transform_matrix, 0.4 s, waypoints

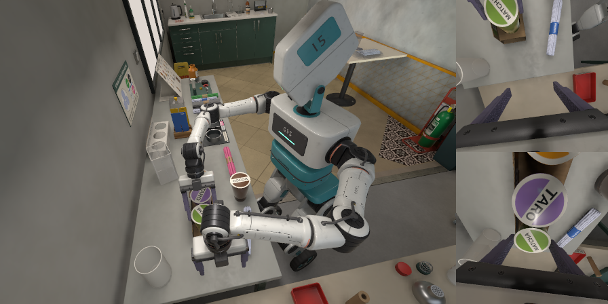R 562 46 131, 14 45 -88, -95 30 1, 92. L 581 271 188, 1 0 -100, -95 31 -1, 114. Base. Camera 644 498 862, -31 -67 -68, -89 46 -5
right matrix: -0.269 -0.953 0.138 0.562 -0.839 0.302 0.453 0.046 -0.473 0.006 -0.881 0.131; gripper: 0.092
left matrix: -0.307 -0.952 0.005 0.581 -0.952 0.307 -0.002 0.271 0.000 -0.006 -1.000 0.188; gripper: 0.114
base: 0.000 0.000 0.000

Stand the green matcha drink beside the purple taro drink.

right matrix: -0.268 -0.953 0.139 0.562 -0.839 0.302 0.453 0.046 -0.474 0.005 -0.881 0.131; gripper: 0.117
left matrix: -0.307 -0.952 0.005 0.581 -0.952 0.307 -0.001 0.271 -0.001 -0.005 -1.000 0.188
